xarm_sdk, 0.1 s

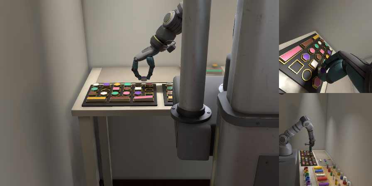R 335 285 54, 0 0 -100, 4 100 0, 17, tips 13 24 104, 18 53 105, 3 54 106. Base. Camera -618 224 430, 91 7 -42, 7 -100 -2
arm.set_servo_cartesian([335.0, 285.0, 54.2, -179.9, 0.3, 177.8])
arm.set_gripper_position(179)
arm.move_thumb(12.7, 23.8, 104.0)
arm.move_index(17.9, 52.8, 105.2)
arm.move_middle(3.3, 53.9, 105.6)
base.move(0.0, 0.0, 0.0)

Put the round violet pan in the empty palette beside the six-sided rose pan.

arm.set_servo_cartesian([311.7, 266.0, 47.5, -179.8, -0.3, 182.5])
arm.set_gripper_position(21)
arm.move_thumb(13.6, 33.7, 101.6)
arm.move_index(17.3, 46.8, 103.4)
arm.move_middle(3.8, 50.9, 104.1)
base.move(0.0, 0.1, 0.0)
